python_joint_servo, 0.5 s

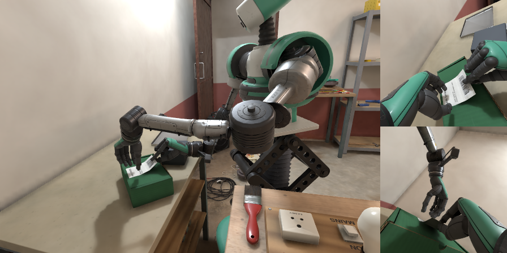R joints 23 11 -67 89 -82 -58 102, 506 86 103, 88 14 -46, 46 2 89, 0, tips 15 39 123, 17 50 125, 6 45 62, -10 43 56, -22 42 51. L joints 64 41 -63 82 -96 60 150, 569 128 110, -1 0 -100, -49 87 1, 33, tips 15 -23 124, 21 -71 126, 4 -71 125, -12 -71 122, -27 -74 109. Torso joints 276. Base. Camera 425 812 456, -9 -95 -31, -99 11 -6
right.servo_j([0.409, 0.185, -1.165, 1.561, -1.430, -1.018, 1.782])
right.gripper.move(0.000)
right.move_thumb(0.015, 0.039, 0.123)
right.move_index(0.017, 0.050, 0.125)
right.move_middle(0.006, 0.045, 0.062)
right.move_ring(-0.010, 0.043, 0.056)
right.move_little(-0.022, 0.042, 0.051)
left.servo_j([1.121, 0.710, -1.093, 1.424, -1.669, 1.043, 2.616])
left.gripper.move(0.033)
left.move_thumb(0.015, -0.023, 0.124)
left.move_index(0.021, -0.071, 0.126)
left.move_middle(0.004, -0.071, 0.125)
left.move_ring(-0.012, -0.071, 0.122)
left.move_little(-0.027, -0.074, 0.109)
torso.move(0.276)
base.move(0.000, 0.000, 0.000)

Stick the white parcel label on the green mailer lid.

right.servo_j([0.411, 0.184, -1.165, 1.557, -1.430, -1.016, 1.783])
right.move_thumb(0.018, 0.051, 0.119)
right.move_index(0.018, 0.043, 0.122)
right.move_middle(0.006, 0.044, 0.063)
right.move_little(-0.021, 0.042, 0.051)
left.servo_j([1.090, 0.648, -1.120, 1.368, -1.707, 0.985, 2.609])
left.gripper.move(0.034)
left.move_thumb(0.015, -0.022, 0.125)
base.move(0.000, 0.000, 0.001)
